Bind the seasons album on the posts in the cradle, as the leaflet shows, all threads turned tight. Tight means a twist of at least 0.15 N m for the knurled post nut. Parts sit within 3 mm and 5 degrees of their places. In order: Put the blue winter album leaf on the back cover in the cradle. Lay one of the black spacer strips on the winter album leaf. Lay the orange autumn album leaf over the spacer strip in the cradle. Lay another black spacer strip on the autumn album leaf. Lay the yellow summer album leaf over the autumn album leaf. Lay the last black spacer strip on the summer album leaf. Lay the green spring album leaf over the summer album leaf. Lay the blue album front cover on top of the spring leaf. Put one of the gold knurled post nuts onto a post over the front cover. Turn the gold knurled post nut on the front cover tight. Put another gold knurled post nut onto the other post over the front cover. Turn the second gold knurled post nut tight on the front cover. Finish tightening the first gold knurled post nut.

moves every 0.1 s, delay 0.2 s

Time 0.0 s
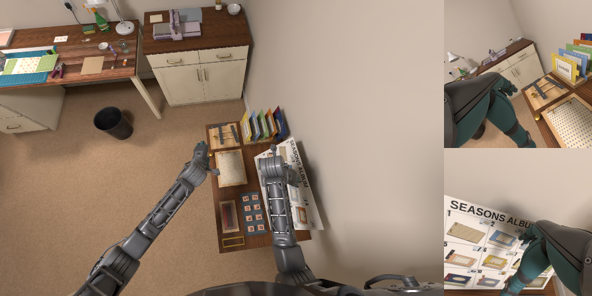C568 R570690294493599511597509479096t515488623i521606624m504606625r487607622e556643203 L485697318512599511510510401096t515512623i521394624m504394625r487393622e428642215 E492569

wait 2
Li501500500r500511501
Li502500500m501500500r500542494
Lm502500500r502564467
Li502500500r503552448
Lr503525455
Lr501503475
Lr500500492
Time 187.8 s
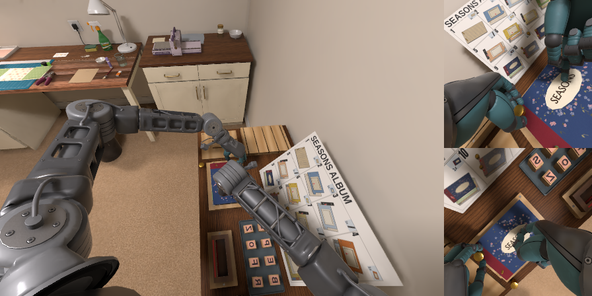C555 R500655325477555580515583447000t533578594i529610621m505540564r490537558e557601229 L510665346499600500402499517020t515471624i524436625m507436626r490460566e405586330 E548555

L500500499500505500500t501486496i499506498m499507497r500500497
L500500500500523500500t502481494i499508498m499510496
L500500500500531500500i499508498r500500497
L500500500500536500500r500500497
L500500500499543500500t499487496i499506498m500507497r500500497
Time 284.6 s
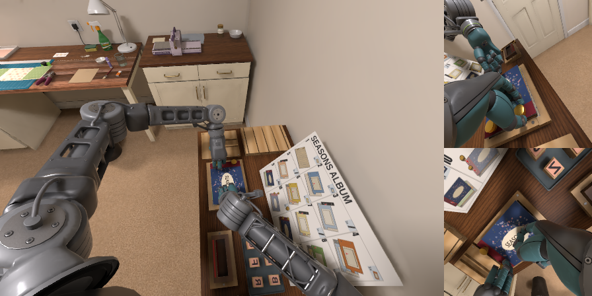C555 R501653319478526594508596475000t533578594i529610621m505540564r490537558e568609216 L490665345499600501466499594019t515470624i525437626m507435626r490460566e412589332 E548555

L501500502500545499500t502474490i498516495m499514494
L501500501500545500500i498517494r500500497e533502504
Ri501515493 L501500501501546501500t498477491i497517494r500500497
L501500501501546501500t496478491
L501500501501543500500t494479491r500500497
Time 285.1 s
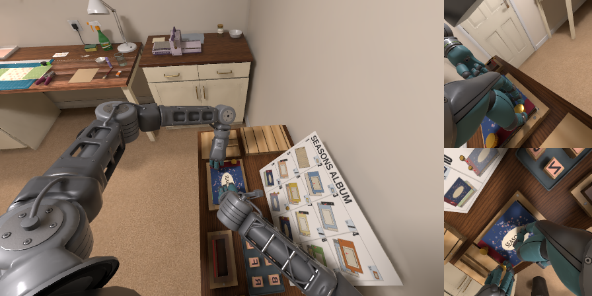C555 R501653319478526594508596475000t533578594i529610621m505540564r490537558e568609216 L491665345500600500533500595014t521466623i525437626m505439625r490460563e428590334 E548555

Ri501516492 L500500501500528500500t493480492m501510496r500499497
Ri501515492 Lt489482493m502508497
L499499502t488483493r500499497
L499499503501501500500t487484493i498515495m501505497r500499498
Ri502516492 Lt486485494i498514496m501504498
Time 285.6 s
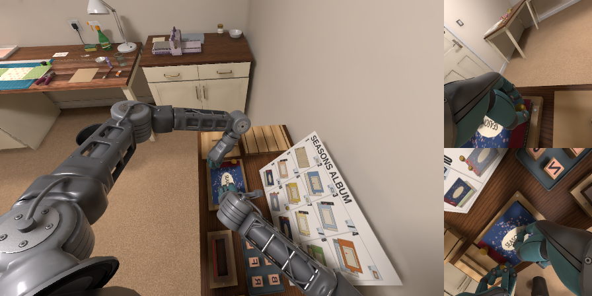C555 R501653319478526594508596475000t533578594i528609622m505540564r490537558e568609216 L491665345500600499573501569012t524465623i524436626m505441624r490459558e433591335 E548555

Lt486486495i498513496r500499499
Ri502517492 Lt494493498i498507498m501502499
L498500503t507500500i499501500m500501500r500501500
Ri502517491 Lt509503501i499499500m500498500r500501501
Lt508505501i500497500m500496500
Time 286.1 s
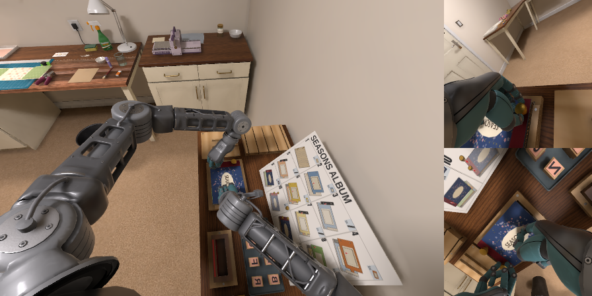C555 R501653319478526594507597475000t533578594i529609622m505540564r490537558e568609216 L492665345500600499573501568013t511465623i525434626m505440625r490457556e433591335 E548555

Lt505504500i500498499
hold
Lt502501499m500500499
Ri501517489 Lt501500500m500501499
Ri501517489 L498500500501487500500e495497501
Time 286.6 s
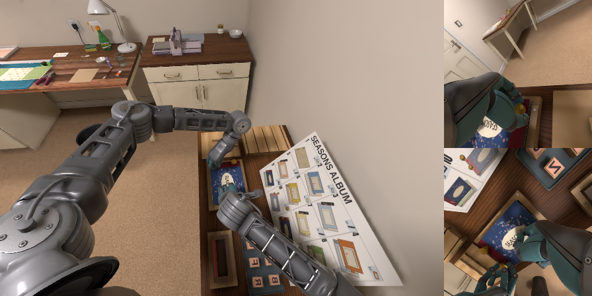C555 R501653319478526594508596475000t533578594i529610623m505540564r490537558e568609216 L491665345500600500573500568023t522471623i525431626m505435625r490458557e433591334 E548555

Ri501517489 L497500499501465500500
Ri502517488 L497500498500447500500m500502499
Ri502516489 L498500498499440500500
Ri501514490 L499500498499439499500t493499501i498507500m502499501r500501509e457494495
Ri501514491 L499500499500439499500
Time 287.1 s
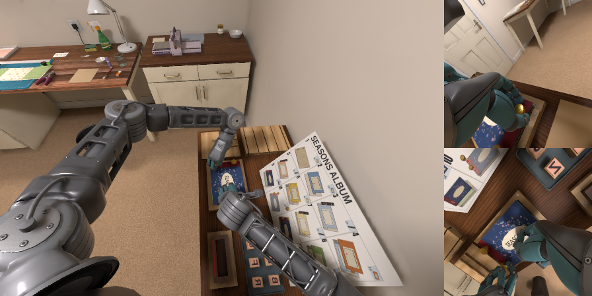C555 R501653319478527594508596475000t533578594i529610622m505540564r490537558e568609216 L491665345499600501532499595023t522470623i525430626m505435624r490458557e424590334 E548555

Ri502517490 L499500499500460500500t494498501i499507500m501498501
Ri501512494 L500500500499499500500t498501500i500503499m500501500
L502500501499531499500t500491497i499507498m500506498r500500499
Ri500512496 L503501501500543499500t501482493i498511496m500510496r500500497
L501501500500545500500t502474489i497515494m499513494e534502505
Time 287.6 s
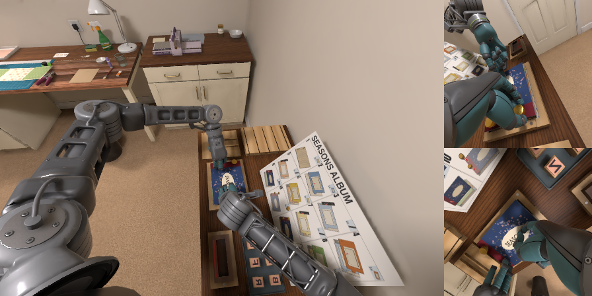C554 R503652321478526594508597475000t533578594i530611618m505540564r490537558e570608218 L492664348499600500479499598020t516470624i524435626m506433625r490459566e418589335 E548555

L501500500500546501500t501477490i498516494r500500497
Ri501512495 L500500501500546501500t498477491i498517494m500511496r500500497
Ri501516493 L501500500500545500500i498518494
Ri501516493 L500499501501535500500t493479492m501509497r500500497
Ri501515494 L499499502501519500500t490479492m501507497
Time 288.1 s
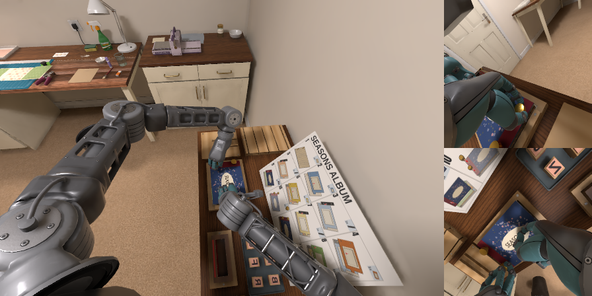C555 R501653319478526594507597475000t533578594i529610620m505540564r490537558e568609216 L491665345500600500554500584013t523465623i524435626m505439624r490459561e431591334 E548555

Ri501514494 Lt487481492r500499497
Ri501514494 Lt485482493m501505498
Ri501513495 Lt483484493i496518494r500499498
Lt492489496i497513496m501503498
Ri501512495 Lt495496499i499504499m501501499r500500501
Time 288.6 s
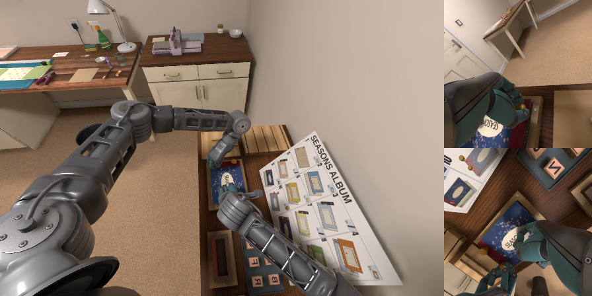C555 R501653319478526594507597475000t533578594i529610621m505540564r490537558e568609216 L491665345500600500573500569011t526463623i525435626m505440624r490458557e433591335 E548555

Ri501513494 L499500502t500501500i501499500m500499500
Lt500503500i501497500m500497500
Lt499505500i500496500m500495500
Lt494511501i499495499m501491501r500501503
Ri502514493 Lt491510501i499497499m501491501r500501505
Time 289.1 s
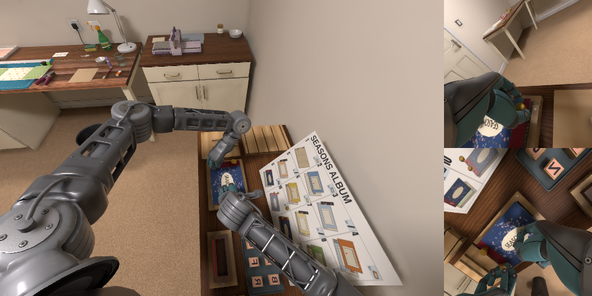C555 R501653318478527594508596474000t533578594i528609622m505540564r490537558e568609216 L492665345500600500573500568017t527466623i525431626m504437624r490458558e433591335 E548555

Lt491507501i499500499m502492501r500501506
L499499500t494503501m502498501
Ri501514493 L499496499m501501500r500500503
L499491499500498500500t498501500
L499488498500494500500e496492502
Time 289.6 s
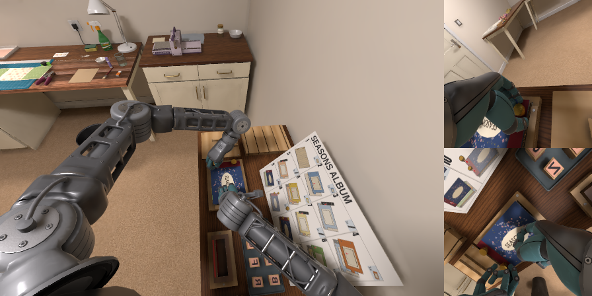C555 R501653318478527594508596474000t533578594i529609621m505540564r490537558e568609216 L491664346500600500573500568033t517476624i524429625m506428625r490460565e432590334 E548555

L499487498500490500500
L501489499500485500500
L504492500500482500500
L508496500499481500500
L511498500499480500500
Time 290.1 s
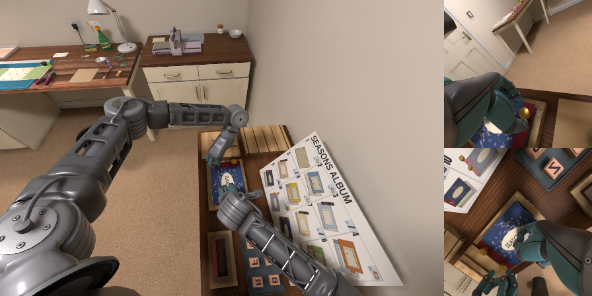C555 R501653319478527594508596474000t533578594i529609621m505540564r490537558e568609216 L492659345500600501558499581033t515477624i524429625m506429625r490460566e430588335 E548555

L513499501500480500500
Ri501514494 L514500501500480500500
L515500501500480500500
L515501501500480500500
L514500501500480500500
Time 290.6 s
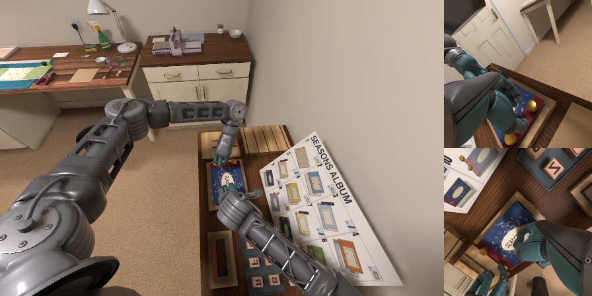C555 R501653318478527594508596474000t533578594i529610622m505540564r490537558e568609216 L498658346499600500527500596033t515477624i524429625m506429625r490460566e431589335 E548555

Ri502515493 L514500501500481500500
L514500501500481500500e499498500
L515500501500480499500
Ri502516491 L514500502500480499500
L512502501500480500500
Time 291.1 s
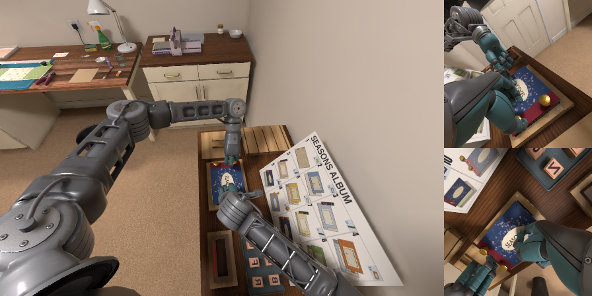C555 R501653319478527594508596474000t533578594i529610622m505540564r490537558e568608216 L506658347499600500492500600033t515477624i524429625m506429625r490460566e431590335 E548555

L510505500500481500500
Ri501515492 L507508500500482500500
L503511500500486499500
L501513499500491499500
L500512499500496500500
